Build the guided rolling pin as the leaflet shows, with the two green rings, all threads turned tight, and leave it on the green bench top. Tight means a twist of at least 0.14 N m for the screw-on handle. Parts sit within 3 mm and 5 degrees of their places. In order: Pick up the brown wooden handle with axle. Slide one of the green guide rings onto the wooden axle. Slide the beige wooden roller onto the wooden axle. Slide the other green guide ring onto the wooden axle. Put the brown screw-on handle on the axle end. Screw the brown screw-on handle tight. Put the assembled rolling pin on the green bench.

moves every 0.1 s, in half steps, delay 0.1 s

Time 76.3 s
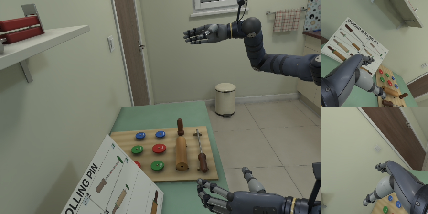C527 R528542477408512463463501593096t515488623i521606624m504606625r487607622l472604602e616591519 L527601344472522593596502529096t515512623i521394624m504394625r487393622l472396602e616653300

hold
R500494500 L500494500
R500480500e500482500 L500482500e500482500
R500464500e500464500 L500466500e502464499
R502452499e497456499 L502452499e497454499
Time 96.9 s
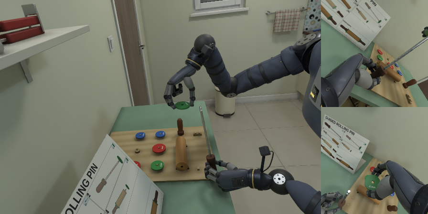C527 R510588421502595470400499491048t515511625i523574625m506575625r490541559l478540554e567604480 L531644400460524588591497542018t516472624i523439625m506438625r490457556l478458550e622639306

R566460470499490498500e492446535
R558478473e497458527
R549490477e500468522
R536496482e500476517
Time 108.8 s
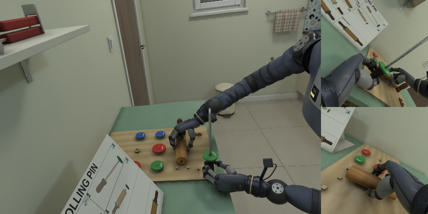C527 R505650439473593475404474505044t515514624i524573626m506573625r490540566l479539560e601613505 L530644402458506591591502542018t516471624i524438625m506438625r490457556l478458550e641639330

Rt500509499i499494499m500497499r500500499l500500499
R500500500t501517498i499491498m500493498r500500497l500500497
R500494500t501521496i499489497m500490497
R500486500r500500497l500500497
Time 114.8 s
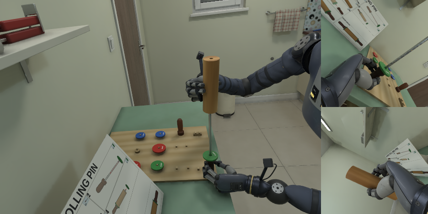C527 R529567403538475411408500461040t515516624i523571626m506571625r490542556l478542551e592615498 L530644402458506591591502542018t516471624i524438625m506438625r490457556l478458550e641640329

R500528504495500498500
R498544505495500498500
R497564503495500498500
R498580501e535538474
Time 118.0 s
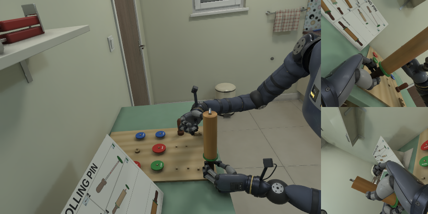C527 R523607414535476410407502463066t515507624i523588626m506588625r490541566l478540559e604628489 L530644402458505591591502542018t515471624i524438625m506438625r490457556l478458550e641639330

R469516508532512500500
R467520504535512502500
R467520504537512501500
R467520504537514501500e477454535
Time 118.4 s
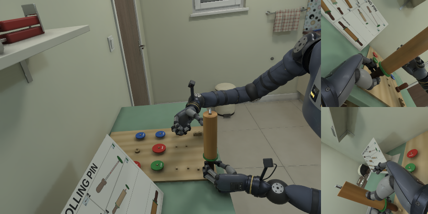C527 R515611416527502404404510474067t515506624i523588626m506589625r490541566l478540559e600621496 L530644402458505591591502542018t515471624i524438625m506438625r490457556l478458550e641639330

R467520504535514502500e476454533
R470520505535512502500
R469520503535512502500
R467518504535514502500
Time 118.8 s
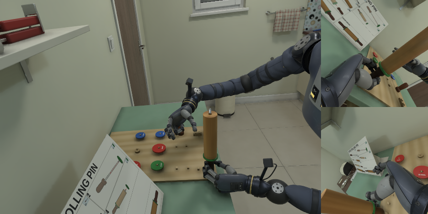C527 R507617417517527405402514486067t515506624i523588626m506589625r490541566l478540559e595612503 L530644402458506591591502542018t515471624i524438625m506438625r490457556l478458550e641640330

R468520501537514501500
R468520501537512501500
R467520502534512500500
R467522502534512500500
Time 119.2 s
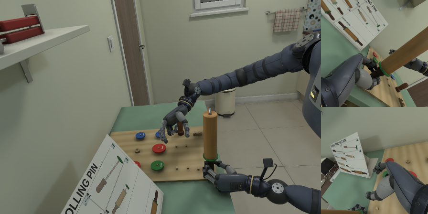C527 R500622418508552415401515499067t515506624i523588626m506589625r490541566l478540559e588603504 L530644402458506591591502542018t515471624i524438625m506438625r490457556l478458550e641640330

R468522500537512501500
R468520500537514501500
R468520500535514502500
R466520500535512502500
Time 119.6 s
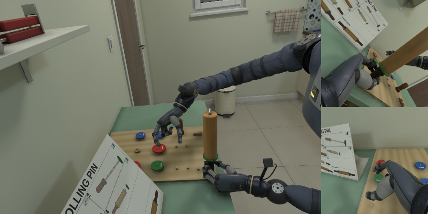C527 R494627419502570428402513511067t515506624i523588626m506589625r490541566l478540559e580599501 L530644402458506591591502542018t515471624i524438625m506438625r490457556l478458550e641640330

R466522500535512502500 Lt498485496i499509497m499511495
R468522500537514501500
R470522499535512502500
R471528498530510501500
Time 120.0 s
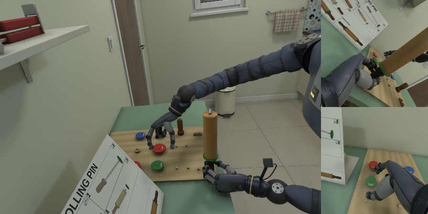C527 R485633420494588452403507525067t515506624i523588626m506589625r490541566l478540559e572597494 L530644402458506591591502542018t515472624i524439625m506438625r490457556l478458550e641640330

R476534499529510502500
R482536498520508501500
R489536498513504499500
R494532500506502500500e496504489
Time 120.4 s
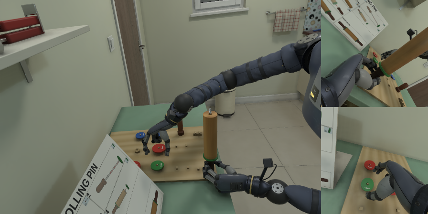C527 R481640420491595469405501531067t515506624i523588626m506589625r490541566l478540559e566597486 L530644402458505591591502542018t515472624i524439625m506438625r490457556l478458550e641640330

R498522501
R501510502
R502504499
hold
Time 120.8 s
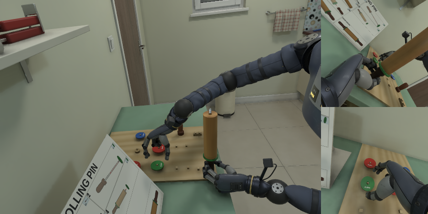C527 R480644420491595471405501532067t515506624i523588626m506589625r490541566l478540559e566598484 L530644402458506591591502542018t515472624i524439625m506438625r490457556l478458550e641640330

hold
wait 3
R497504499
R497510497
R498520494
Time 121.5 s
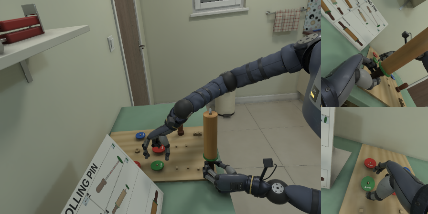C527 R480645420491595470405501532067t515506624i523588626m506589625r490541566l478540559e566598484 L530644402458506591591502542018t515472624i524439625m506438625r490457556l478458550e641640330

R497526493
R495528493501500502500 Lt498483495m500509496
R495526493t500504500i500498500m500496500
R496520495t500505500i500497500m500495500
